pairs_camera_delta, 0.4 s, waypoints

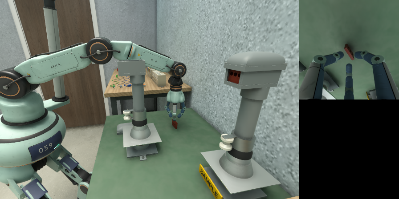R 136 91 756, 3 94 35, 73 22 -64, 33, tips 0 -25 147, 21 12 146, -21 12 146. Base. Camera 418, -2 -94 -35

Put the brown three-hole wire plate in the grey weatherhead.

position x=-1 y=+22 z=+8 rotation rx=-0.5 ry=-0.1 rz=+0.2 grip=-6 thumb thumb_x=+0 thumb_y=+5 thumb_z=-2 index index_x=-4 index_y=-2 index_z=-2 middle middle_x=+5 middle_y=-3 middle_z=-2 | base forward=+0 left=+0 turn_left=+0.0
